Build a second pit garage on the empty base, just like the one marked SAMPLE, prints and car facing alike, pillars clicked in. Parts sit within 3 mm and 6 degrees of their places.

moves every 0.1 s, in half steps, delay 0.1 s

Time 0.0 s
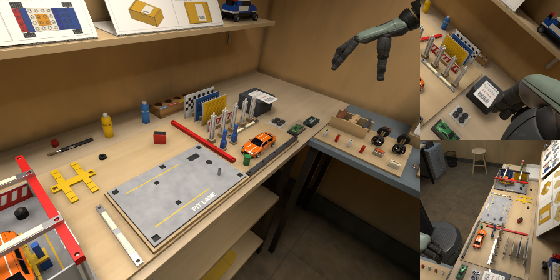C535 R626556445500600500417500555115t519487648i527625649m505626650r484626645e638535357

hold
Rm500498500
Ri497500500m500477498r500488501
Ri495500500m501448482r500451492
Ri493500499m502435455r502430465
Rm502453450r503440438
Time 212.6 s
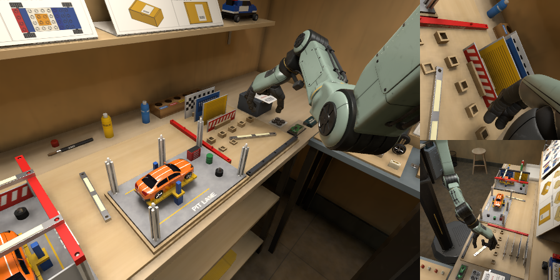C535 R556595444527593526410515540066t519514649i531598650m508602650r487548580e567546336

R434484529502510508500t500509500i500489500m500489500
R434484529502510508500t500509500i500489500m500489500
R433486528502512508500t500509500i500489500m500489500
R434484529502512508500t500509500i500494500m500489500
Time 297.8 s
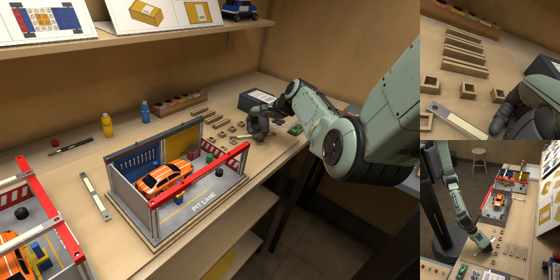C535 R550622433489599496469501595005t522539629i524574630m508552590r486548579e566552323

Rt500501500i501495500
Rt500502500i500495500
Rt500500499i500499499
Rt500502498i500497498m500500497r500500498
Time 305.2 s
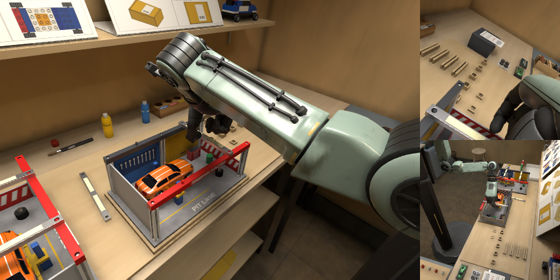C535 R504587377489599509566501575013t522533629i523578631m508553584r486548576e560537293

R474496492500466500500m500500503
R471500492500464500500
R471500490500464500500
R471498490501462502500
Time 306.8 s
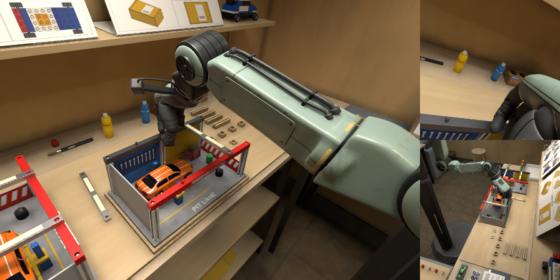C535 R479585368489599495463501593011t522535629i523578631m508552590r486548579e565537289

R471500490501464502500
R471500490500464500500
R471500490498464501500
R469500491498464501500
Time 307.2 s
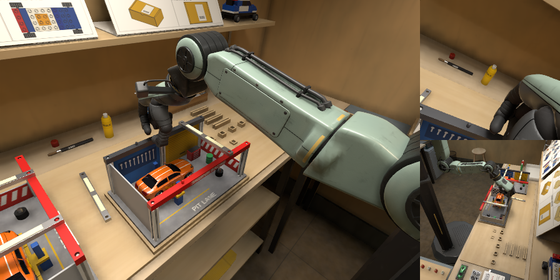C535 R473585366490599493441500581011t522535629i523578631m508552590r486548579e563537291

R471500492500464500500
R471500492500462500500
R471500490498464501500
R471498490498464501500
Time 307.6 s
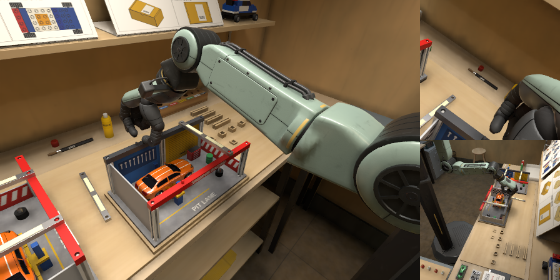C535 R467585364493599490421501561011t522535629i523578631m508552590r486548579e558537296

R471500490500464500500
R469500491501464502500
R471500490498464501500
R471500490498464501500
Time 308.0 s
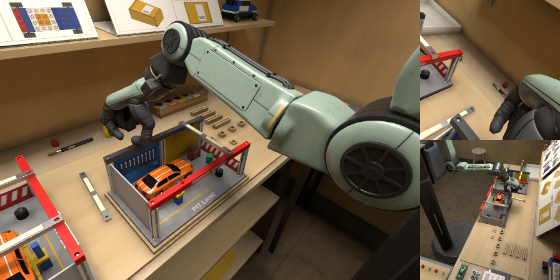C535 R460586362496599489407501536011t522535629i523578631m508552590r486548579e552536302

R471500490498462501500
R471500490500462500500
R469498491500464500500
R469498491498464501500
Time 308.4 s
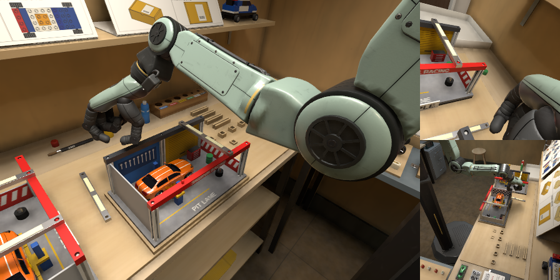C535 R453586359500599488400501505011t522535629i523578631m508552590r486548579e544534309

R471500490498464501500
R471500490500464500500
R471500490500464500500
R471500490500464500500
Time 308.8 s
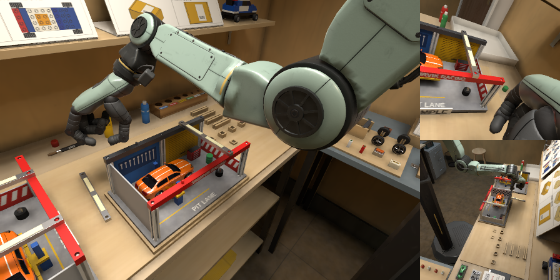C535 R446586357504599488403501476011t522535629i523578631m508552590r486548579e535529317

R470500488500464500500
R470498488498464501500
R472500489498466501500
R476502492500470500500
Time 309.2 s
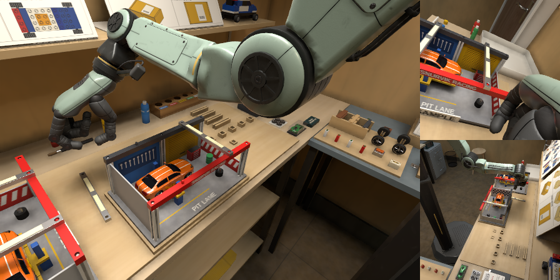C535 R441586355506599489412501453011t522535629i523578631m508552590r486548579e525523324

R481504493500476500500
R487504495500484500500
R492504497500492500500
hold
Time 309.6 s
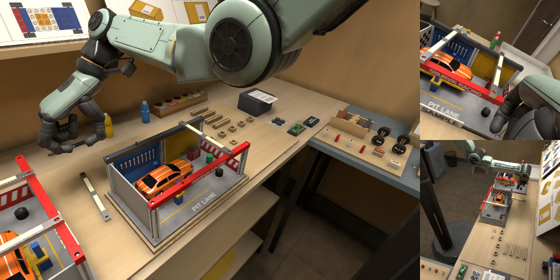C535 R436587353509599490424500436011t522535629i523578631m508552590r486548579e516517329

hold
hold
hold
R500506500e502508499
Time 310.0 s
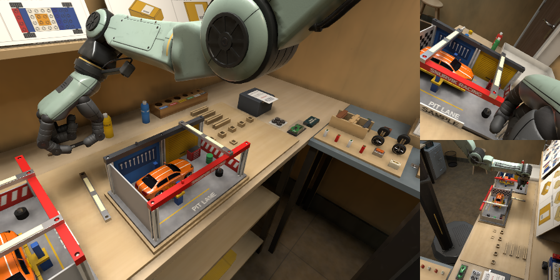C535 R435587353509599491425500434011t522535629i523578631m508552590r486548579e516516329

R500520500e502522499
R500534500e502536499
R500544500e502542499
R500552500e500542500
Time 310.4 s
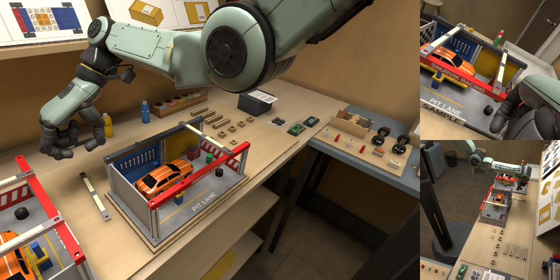C535 R435591353509599491425500434011t522535629i523578631m508552590r486548579e516521329

R500550500e500542500
R500546500e500542500
R500540500e502542499
R500540500e502542499
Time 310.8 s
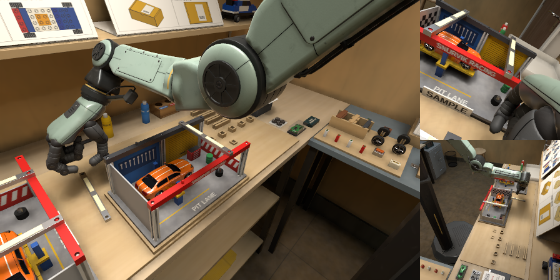C535 R435603353509599491425500434011t522535629i523578631m508552590r486548579e516530329

R500544500e502542499
R500542500e502542499
R500540500e502542499
R500534500e502544499
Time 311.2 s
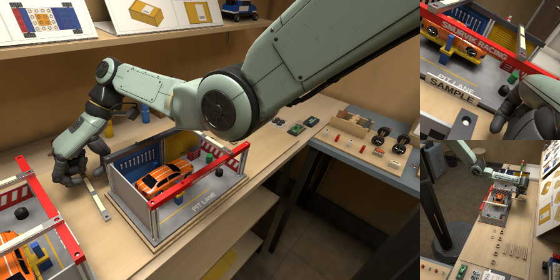C535 R435612353509599491425500434011t522535629i523578631m508552590r486548579e516539329

R500522500e503538496
hold
hold
hold
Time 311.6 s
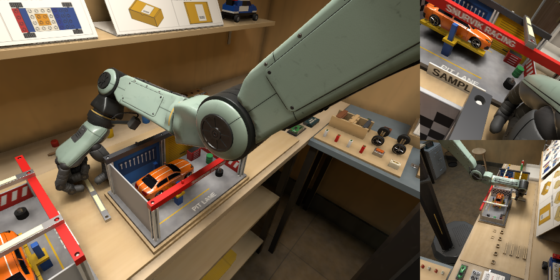C535 R435617353509599491425500434011t522535629i523578631m508552590r486548579e516547329

hold
R501512497501498502500
R500522496t500501500i500498500
R501526497t500505500i501495500
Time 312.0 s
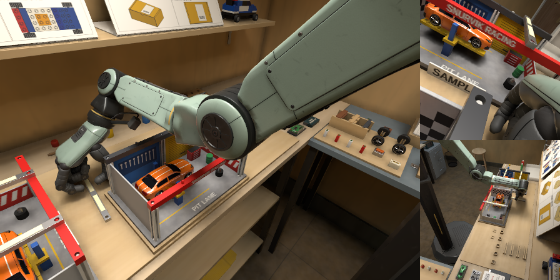C535 R435617353508599491425500434011t522535629i523578631m508552590r486548579e516547329

R500520500
R500512500i501495500
R500504500i500495500
Rt500501500i500495500
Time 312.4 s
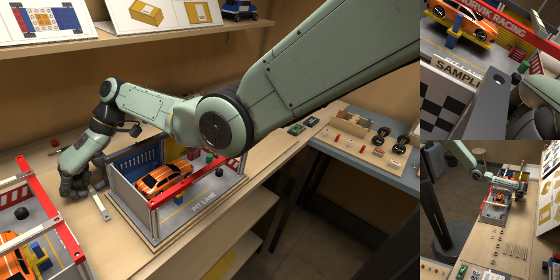C535 R435622352508599491425500434004t522539629i524573631m508552590r486548579e515546329

Rt500501500i501495500
Rt500499500i500500499
Rt500501499i500498499m500500499
Rt500505497i500496497m500500496r500501497
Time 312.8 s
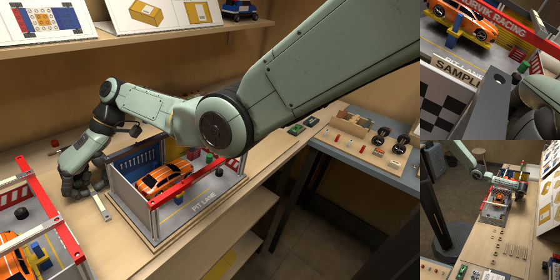C535 R435622352508599491425500434002t522540629i525569631m508552590r486548579e515546329

Rt501507497i501493497r500500496
R500492500i501494497m500500496
R500482500t501507498i501493497m500500496r500500497
R500486500m500500496r500500497
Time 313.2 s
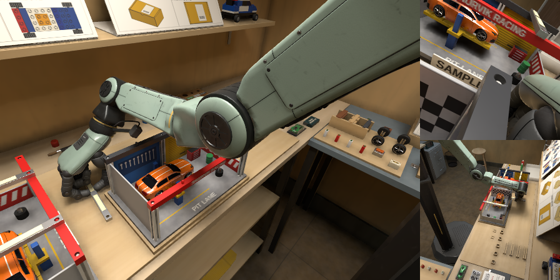C535 R435621352508599491425500433001t522540628i524568630m508553586r486548576e516546329

Rm500500496r500501497
Rt501507497m500500496r500501497
hold
R500498500i502492496m500500497r500501497
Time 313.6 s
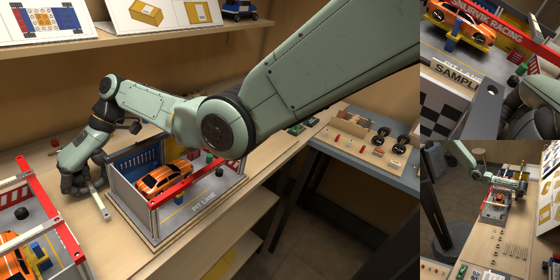C535 R435620352508599491425500434001t522540629i524568631m508553581r486549572e516547329

R500492500m500501497r500501497e498490501
R500478500e498476501
R500464500m500501498r500501498e500464500
R502454499e502460499
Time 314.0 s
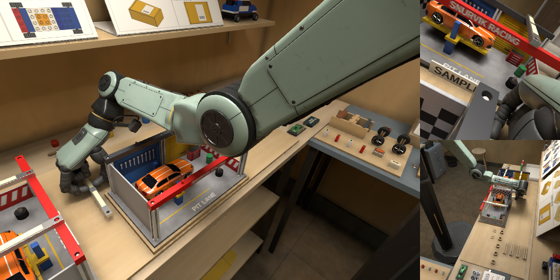C535 R435617352508599491425500433001t523540629i525568631m508554577r486551569e516544329

R502446499e502460499
R500450500e500458500
R500456500e498458501
R500460500e498458501
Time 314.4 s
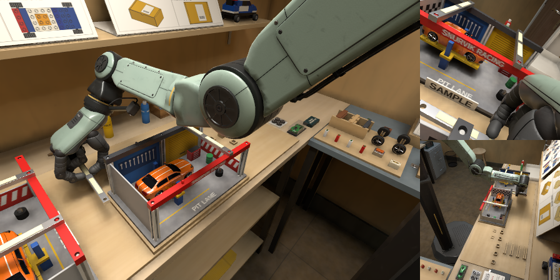C535 R435607352508599491425500434001t523540629i525568631m508554576r486551567e516535329

R500460500e498458501
R499460498e498458501
R499458498e498458501
R500460500e498458501
